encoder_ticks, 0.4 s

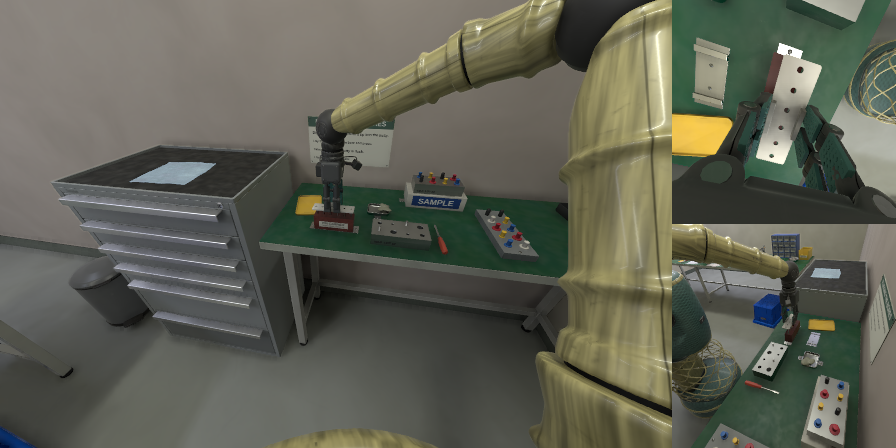R joints 143 21 33 97 -40 -65 -30, 758 -141 107, 0 -1 -100, -93 37 0, 39. Torso joints 420. Base. Camera 136 -19 466, 80 -17 -57, -21 -98 0
3672,2292,2428,3149,1593,1309,1702,39,420,0,0,2048

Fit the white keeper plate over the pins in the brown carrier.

3660,2290,2423,3138,1581,1321,1699,31,420,0,0,2048
